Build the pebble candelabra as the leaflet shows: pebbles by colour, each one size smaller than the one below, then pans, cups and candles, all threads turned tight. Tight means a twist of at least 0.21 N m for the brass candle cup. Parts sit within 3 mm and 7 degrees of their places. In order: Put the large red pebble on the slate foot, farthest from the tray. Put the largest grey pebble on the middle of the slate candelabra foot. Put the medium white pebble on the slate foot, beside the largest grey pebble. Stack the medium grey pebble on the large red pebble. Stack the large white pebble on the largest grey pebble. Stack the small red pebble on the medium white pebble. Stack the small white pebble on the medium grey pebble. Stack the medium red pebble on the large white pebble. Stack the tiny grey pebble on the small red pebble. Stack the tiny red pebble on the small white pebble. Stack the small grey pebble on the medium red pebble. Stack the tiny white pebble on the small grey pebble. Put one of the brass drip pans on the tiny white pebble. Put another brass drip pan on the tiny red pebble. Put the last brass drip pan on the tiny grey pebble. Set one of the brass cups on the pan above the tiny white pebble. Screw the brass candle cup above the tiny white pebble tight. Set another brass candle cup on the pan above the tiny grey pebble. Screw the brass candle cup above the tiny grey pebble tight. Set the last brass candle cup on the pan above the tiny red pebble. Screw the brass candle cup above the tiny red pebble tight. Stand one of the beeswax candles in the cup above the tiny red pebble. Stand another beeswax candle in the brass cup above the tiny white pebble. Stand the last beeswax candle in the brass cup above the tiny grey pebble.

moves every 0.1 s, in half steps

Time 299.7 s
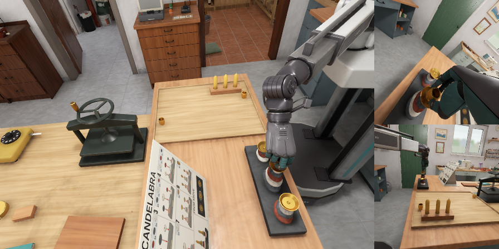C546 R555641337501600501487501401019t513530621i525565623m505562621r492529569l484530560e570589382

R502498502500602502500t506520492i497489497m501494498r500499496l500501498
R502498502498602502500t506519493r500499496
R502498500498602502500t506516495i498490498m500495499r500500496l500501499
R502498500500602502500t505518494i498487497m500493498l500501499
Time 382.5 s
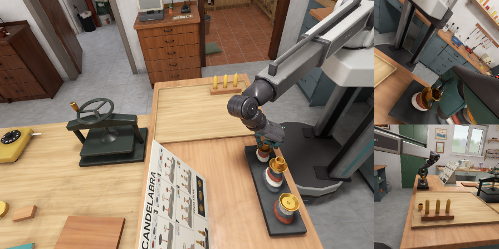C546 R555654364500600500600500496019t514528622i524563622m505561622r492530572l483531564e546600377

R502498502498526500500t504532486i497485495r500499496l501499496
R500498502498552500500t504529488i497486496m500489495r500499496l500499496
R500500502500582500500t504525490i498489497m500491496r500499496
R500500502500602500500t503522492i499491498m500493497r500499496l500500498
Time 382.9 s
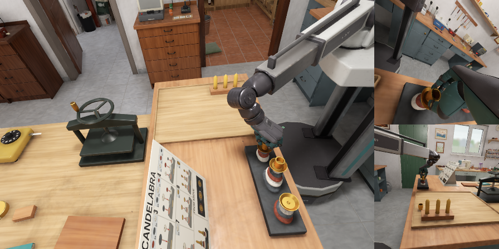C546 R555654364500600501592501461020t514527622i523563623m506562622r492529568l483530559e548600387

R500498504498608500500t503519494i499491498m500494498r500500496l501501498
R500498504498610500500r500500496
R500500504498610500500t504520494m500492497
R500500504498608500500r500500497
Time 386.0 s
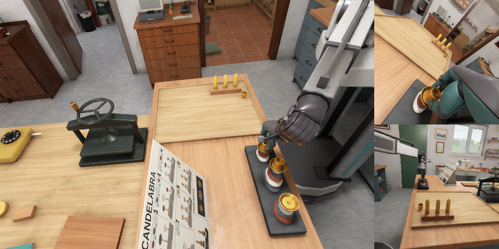C546 R555654364500600500498500600020t515529622i524565623m506563622r492528564l484531557e574600357

R498498502500496500500t500502500i500499500m500499500r500500499l500500501
R498498502500492500500t500499500i500501500m500501500r499500500l499500500
R498500502500484500500r499500500l501500500
R498500502500468500500t500500499i500501499m500501499r500500499l501500500
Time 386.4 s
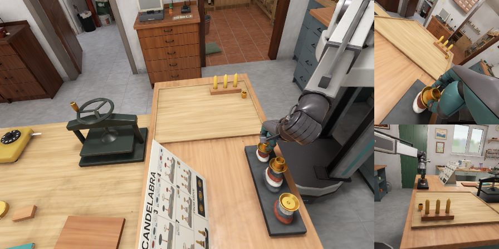C546 R555653364500600500494500600024t515527622i524566623m506565623r492528565l483531556e575600357

R498500502498450500500t500499500i500501500r501500500
R498500504498428500500t500496500i500504500m500504500
R498498504500408500500t500492500i500507500m501509500r499501504l499501504
R500498502500398502500t500495500r499501506l499500505
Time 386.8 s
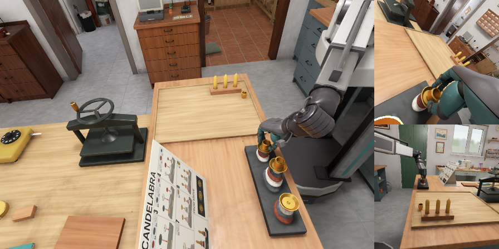C546 R554654365501600500445501583032t515523622i524571623m506570623r493529566l483531557e586600364

R500500502500396502500l499500509
R500500504498396502500m500501500l500500505
R500498504498398502500r499502507l500501508
R500498504498396500500t500501500
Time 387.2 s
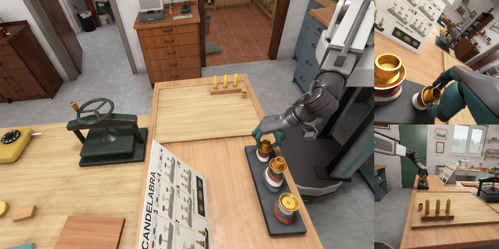C546 R555654365501600501402500522039t515520622i524574623m506574622r492530573l482531565e597600382

R498498502498398500500r500501503l500501505
R498498502496398500500r500500502
R498500504496398500500r500500501l500501502
R496500504496400502500
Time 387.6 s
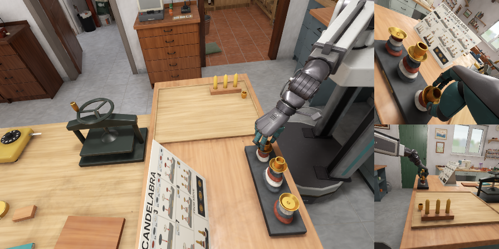C546 R555654364501600501410501457038t515521622i524574623m506574622r491531578l482532570e593599399

R496498502496402500500
R496498502498400498500
R496498502498398498500
R498498500496396498500
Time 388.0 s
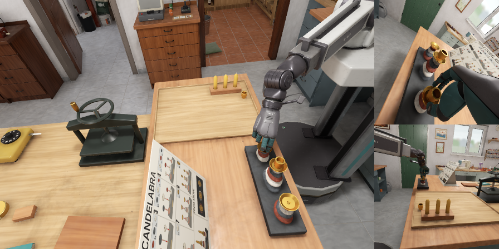C546 R555654365499600502471501404038t515521622i524574623m506574622r491531578l482532570e579599407

R500498500496398498500
R498498500498396498500
R498498500500396496500
R498498500500396496500
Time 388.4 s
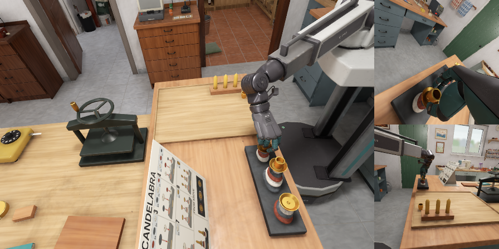C546 R555654364498600500545501411038t515521622i524574623m506574622r491531578l482532570e560600402

R500500502500396496500
R500500502502398496500
R500498500502400498500
R498498500502412498500
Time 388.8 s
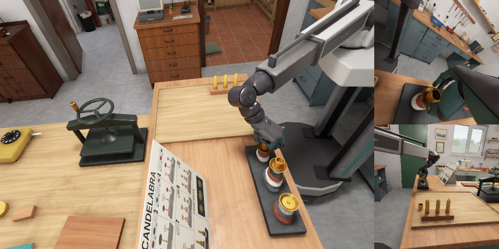C546 R555654364499600499594501465038t515521622i524574623m506574622r491531578l482532570e548600386

R500498502502432498500
R500498502502462496500
hold
R498498502
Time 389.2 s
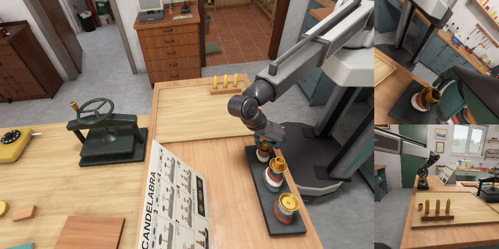C546 R555654364500600500600500496038t515521622i524574623m506574622r491531578l482532570e546601377

R498498502500500500500
hold
Rt500502500i499498500
Rt500505500i499495500m500496501
R498500502t500508500i500492500m500493501
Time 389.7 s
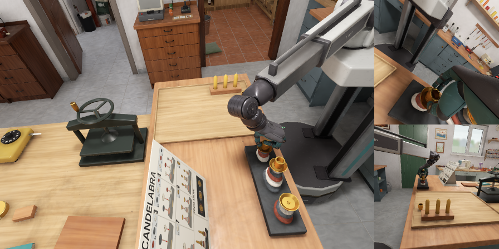C546 R555654364500600500600500496032t515524622i523571623m506572623r491531578l482532570e546600377

R496500502t500510500i500490500m500490500
R498500502500502500500t500499500i500494500m500494500
R500498502500514500500i500496500m500494500
R500498502500532500500t500508498i499495499m500497499
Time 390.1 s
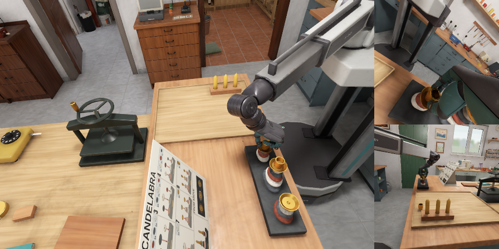C546 R555653364500600500599500489025t515524622i524565623m506564623r491531578l482532570e546600378

R496500504500564500500t502524492i498488497m500491496r500499496l501499498
R496500504498592500500t505537484i497481495m499484492l502499496
R498500504498608500500t507540480i497478493m499481490r500499496
R498498504498610500500i496477492m499481490r500499496l502500496
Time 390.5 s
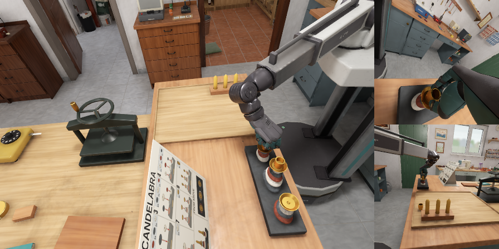C546 R554654364500600501571500430019t511529622i525563623m507563622r492530575l483531567e551600393

R498498504498612500500r500499496l502499496
R500500504498612500500t510537482i496479493m498482491r500499496l501499496
R500498504500612500500t510535483i498480493m498483492r500499496l501499496
R500498506500612502500t510533485i498481494m498485493r500499496l501500497
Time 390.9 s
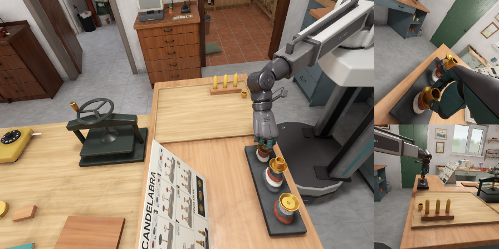C546 R554654364501600501497501400019t512529622i524564623m508563622r492529570l484530561e568600406

R502500506500610502500t509530487i497482495r500499496l500500497
R502498504500608502500t508529488i497483495m498486494r500499496
R502498502500604502500t507527489m499487494r500500496l500500498
R504500502500602502500t507526489i498482495m499488495r500500496l500501498
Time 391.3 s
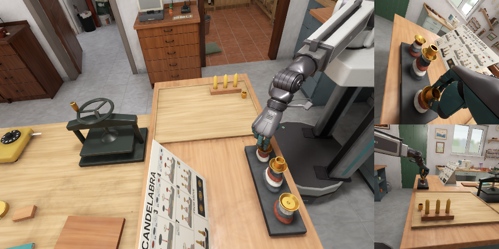C546 R554654365502600500428501431020t514529622i523565623m506562622r492528567l483530558e587599405

R504500502500602502500t506526490
R502498500500604502500r500500497
R502498500502606502500t507528488i497481494m500487494
R500500498502608502500
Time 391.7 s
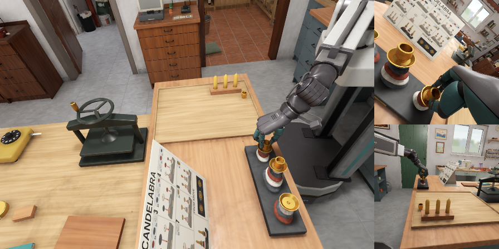C546 R554654365501600499400501501019t514529622i525565623m506562622r492528564l483531556e597599391

R500500498502612500500
R500498498502612500500t508529487i496480494
R498498498502602500500t508531486m500487494
R498498498502584500500i496479494
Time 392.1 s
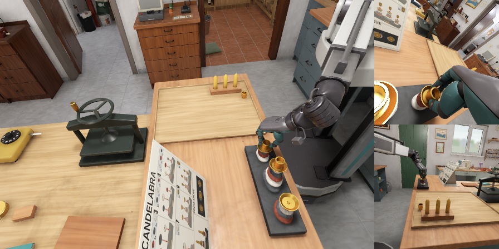C546 R555654365500600499429501570019t513529622i524564623m506562622r492528564l483531556e592600371

R498498500502568498500t509531486m499486494
R496498500502556498500t510530486i496480494m499486494
R496498500502546498500t510529487i496481494m499487494
R496498500502542498500t510528488i497482495m500489495
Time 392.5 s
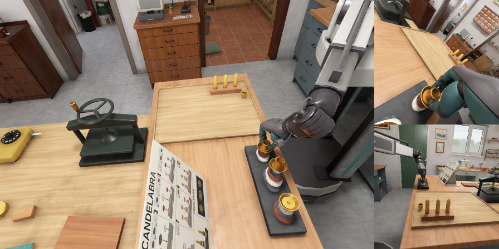C546 R555654365500600500461500592019t513529622i524564623m505562622r492528564l483531556e584600362

R498498500500540498500t510527489
R498498500500540500500
R496498500500538500500t511526489i496483495
R496498500500538498500t511525490m500490496
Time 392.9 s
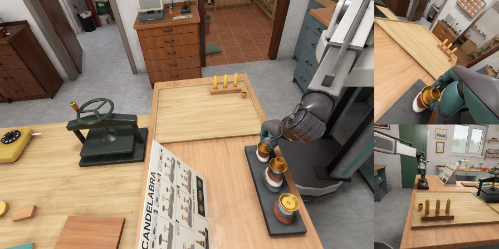C546 R555654365500600500488500599019t512529622i525564623m506562622r492528564l483531556e578600358

R496498502500530498500t512524491
R496498502500516500500t513525490
Rt514526489m499489495
hold
hold
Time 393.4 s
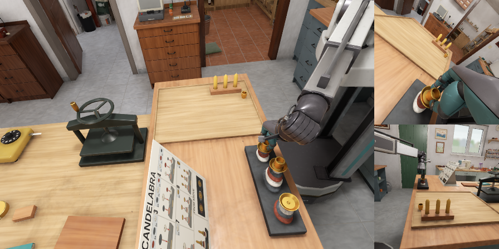C546 R555654365500600500498500600019t511529622i525564623m505562622r492528564l483531556e574600357

R496498502500500500500t508514496i498491498m500494498
R496498502500496500500t500499500i501500500m501500500r500500499
R496498502500492500500i500501500m501501500r499500500
R496500502500486500500m500501500r499500500
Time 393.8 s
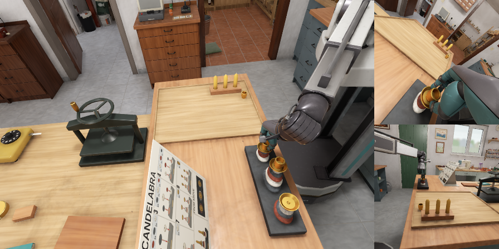C546 R555654365500600500494500600023t510527622i526565623m506564623r492528564l483531556e575600357

R498500502500470500500t501500500i499501500m500501500r501500500
R498498502500452500500t502500500i500501500m500501500r501500500
R498498502500436500500t502496500i500505500m500505500l500500501
R498500502500430500500t503493499i499508499m500509499r499501506l500500502
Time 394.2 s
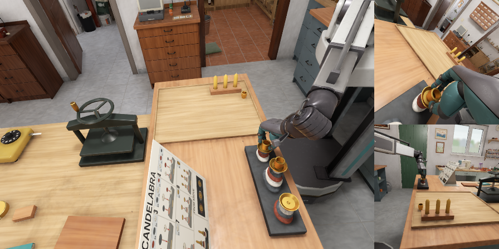C546 R554654365500600500457500590028t512525622i525568623m506568623r493528565l483531557e582600361

R500500502500432500500t503493500i499508500m500509500l500500508
R500498502500442502500t502497500i499504500m500505500r499502510l500501510
R500498502500466502500t501500500m500501500r499502508l499501507
Rt501501500r500502504l499501504
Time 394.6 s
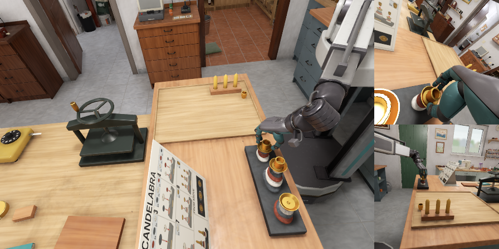C546 R555654365500600500430500571039t514520622i524574623m506575623r491530575l482532566e590600368

Rr500501502l500501505
hold
Rt500502500i500498500m500499500r500500501
Rt500505500i500494500m500495500
R498500500t500508500i500491500m500492500
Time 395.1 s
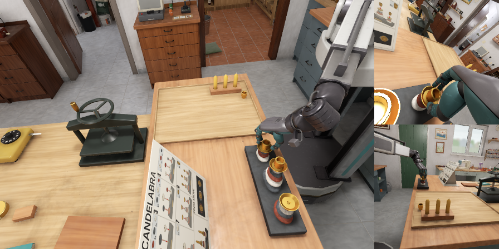C546 R555654365500600500430500571035t515523622i524572623m506573623r491531578l482532570e591600368

Rt500510500i500490499m500490500
Rt500510500i500494500m500490500l500500501
R500500504500508500500t500500499i499499500m501500500
R500500502500516500500t502514494i498492498m500494497r500499498l500500499
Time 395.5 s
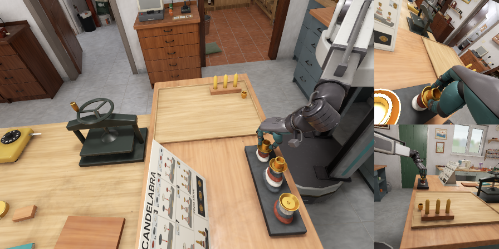C546 R555654364500600500431500573024t515527623i525566623m506566624r491531578l482532570e590600368

R498500502500520500500t503529487i497484495m499487493r500499496l501499496
R498500502500520498500t504532485i497482494m499483492l502499496
R498498504500520498500t505533485i497481495m499483493r500499496l502499496
R500498504500522500500i497481495r500499496l502500496
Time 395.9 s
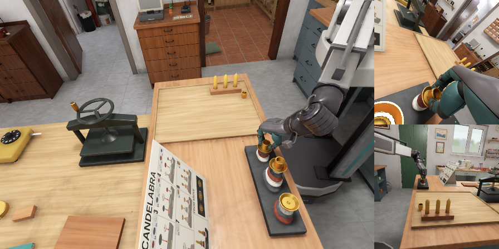C546 R554654364500600500442500582020t514530621i524564623m506565622r492530575l483531566e587600364

R500498504500522500500t506534484i497481494m500483493r500499496l501499496
R500498504500520500500t508537481i497479493m500482492r500499496l501499496
R500500504500520500500r500499496l500499496
R500500502500522498500i496481493r500499496
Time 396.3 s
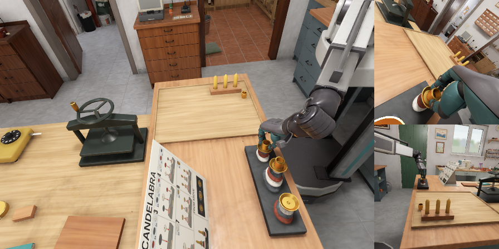C546 R555654364499600500456500590019t512530621i526562623m506564622r492529570l484530560e585600362

R500498502500522498500t509536482i495482494r500499496
R500498504500522500500t510534482m500483492r500500496l500501499
R500498504500522500500t511533483i495483494r500500496
R500498504498522500500t512532484i495484495m499484492l500501499
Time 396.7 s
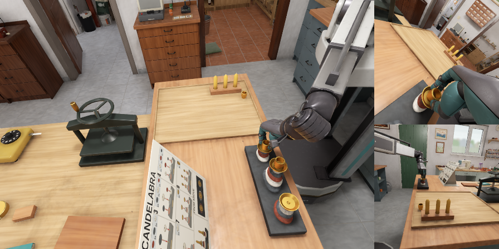C546 R554654364500600500470500595018t510530621i526562623m507565623r492528566l483531558e581600359

R500498504498522498500t513531485r500500497
R502498504500522498500t514531485i496485495
R502498504500522500500m499484493
R502498504500522500500i496484495r500501498
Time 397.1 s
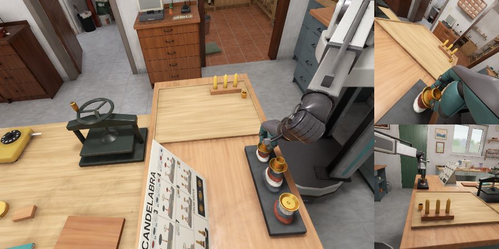C546 R554654364500600500485500599019t510530621i526562623m506565622r492528565l483531557e577600358

R500498504500522498500t514531485
R500498504500520498500
R500498504500514500500
Rt515531485
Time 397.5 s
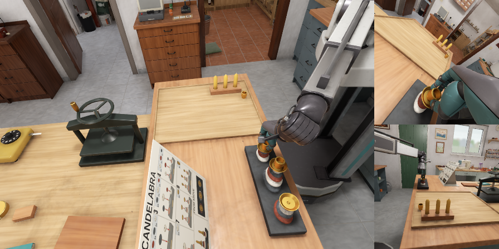C546 R554654364500600500497500600019t510530621i526562623m506565622r492529564l483531557e574600357

hold
Rt516531485i495484495
Rt513524490i496488496m499488495
R502498504500500500500t505509498i499496499m500496499r500500499
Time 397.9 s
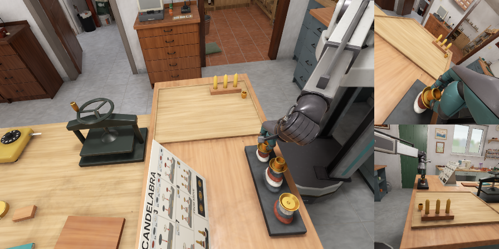C546 R554654364500600500497500600019t511530621i525563623m506565622r492529564l483531557e574600357

R502498502500498500500t499500500i501500500m500501500r500500501
R502500502500494498500r499500500
R500500502500486498500t500500499i500501500m500501500r500500499
R500500502500470500500m500501500r500500499
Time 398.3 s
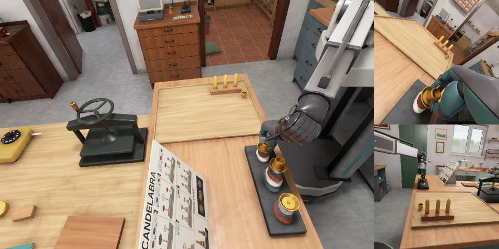C546 R555654365500600500492500600023t510527622i526564623m506566622r492529565l483531557e575600357

R500500502498452500500t500498499i500503500m500503500
R498498504498440500500t502493500i499507500m500507500r500500503l500500503
R498498504500436500500t504491500i498510499m500509500r499501507l500500505
R498500502500438502500t504495501i498507500m500506500r499501505l500501510
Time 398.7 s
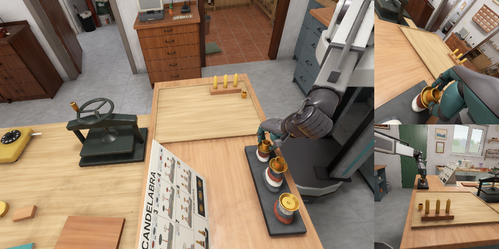C546 R555654365501600500454500589036t512522621i525572623m506573623r492529568l483531559e584600362

R498500500500444502500t502499501i499502500m500502500l500500505
R500498502500464502500m500499500r500501503l500500503
Rt501501500r500501503l500501502
R498500502r500501503
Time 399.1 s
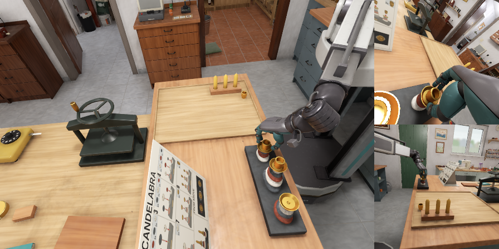C546 R555654365500600500432500574039t514520622i524574623m506575622r492530573l482531564e590600367

Rr500501503l500501502
Rr500501503l500501503
Rr500500503l500500505
Rt500503500i500498500m500497500l500500504
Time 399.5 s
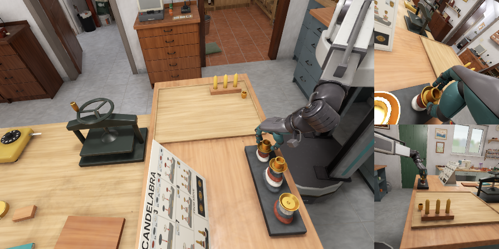C546 R555654365500600500432500574038t515521622i524574623m506574622r492531578l482532569e590600367

R496500500t500506500i500494500m500494500
Rt500510500i500491500m500491500
Rt500511500i500490500m500490500
R498498502498504498500t500503499i499500500m500499500
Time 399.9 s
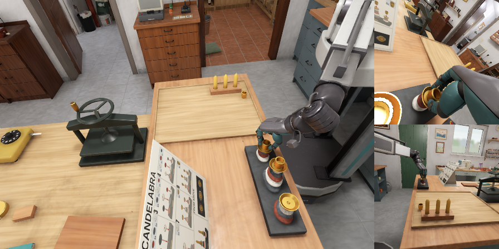C546 R554654364500600500432500574023t515528623i524565623m506566623r492531579l482532570e590600367

R498498502498512498500t502514494i498496498m500495497r500499497l501500498
R498500502500518500500t504528487i498488496m499488494r500499496l501499496
R498500502500518500500t505535482i498482494m499483492r500499496l502499496
R500498504500520500500r500499496l502499496
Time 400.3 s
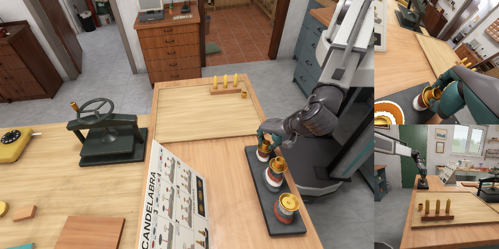C546 R554654364500600500442500581020t513530621i524564622m505566622r492530575l483531566e588600365

R500498504500520500500t507535482i497482494m500481491r500499496l501499496
R500498504500520500500r500499496l501499496
R500498504500520498500m499480491r500499496l501499496
R500498504500522498500t509535482r500499496l501500497
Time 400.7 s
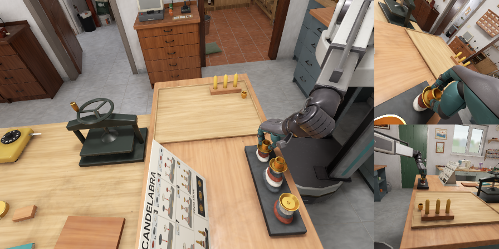C546 R554654364500600500454500589019t511530621i525563622m506566622r492529571l484530561e585600362

R500498504500522500500t510535482r500499496
R502498506500520500500t512536482r500499496l500501498
R502498506500520500500
R502498504500522498500t513536481r500500496l500501499
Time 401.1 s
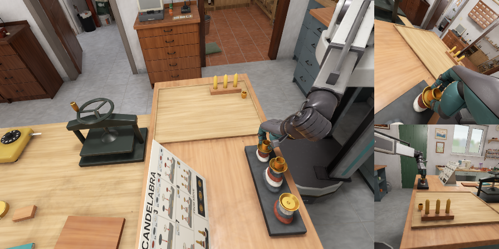C546 R554654364500600500467500594019t510530621i525563622m505565622r492528567l484531558e582600360

R502498504500522498500
R500498504500522500500
R500498504500522500500
R500498504500522498500t513536481i496482494m500482492r500500497l500500499
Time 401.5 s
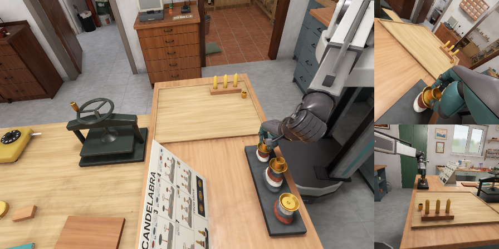C546 R554654364500600500482500598019t511530621i525563622m505564622r492528566l483531557e578600358

R500498504500522498500
R500498504500522500500
R502498504500522500500t514536481r499501498l500500501
R502498504500516498500
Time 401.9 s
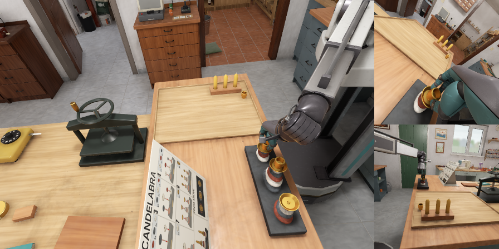C546 R555654364500600500496500600018t511530621i526563622m504563622r492528564l483531556e575600357

R500498504500508498500t515536480i495482494
Rm502485493l501500501
Rt516535481
R500498504500502500500
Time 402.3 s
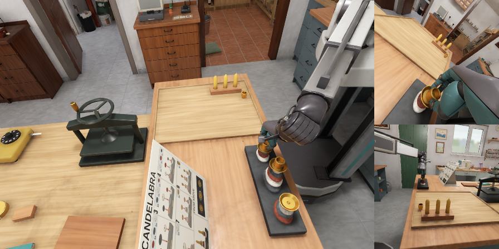C546 R555654364500600500498500600019t512530621i525565623m506563622r492529564l483531556e574600357

Rt508519493i497490497m499492497r500500499
R494498502t498500500i501499500m499500500r500500499l499500500
R494496502i501499500m499501500r499500500l499500500
R496496502t499500500i501500500m499502500r499500500l501500500
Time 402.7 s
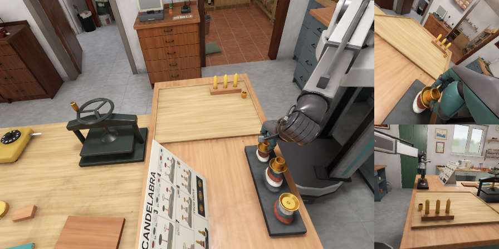C546 R555653365500600500498500600022t510528622i525566623m505564622r492529564l482531556e574600357

R496482502t501500499r500501500l501500500
R498460502i500501500m499501500r501500500
R493452514500492500500t501497499i500505500m500505500l500500501
R484462533500478500500t502492500i499509500m501510500r500501504l500499505
